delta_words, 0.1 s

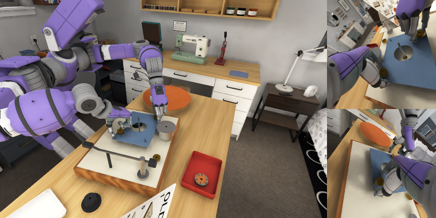R -156 456 510, 0 100 0, 71 0 71, 32, tips 15 14 125, 15 79 125, 6 44 74, -10 40 66. L -14 456 611, 0 100 0, -31 0 95, 32, tips 16 -14 124, 15 -79 126, 6 -44 74, -10 -40 66. Base. Camera 1423, 2 56 83, 100 -3 0

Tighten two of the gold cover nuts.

R right 0 close 1t500502500i500499500m500500500r500500500 L up 1 open 1t501500500i500500500m500500500r500500500 B500500500
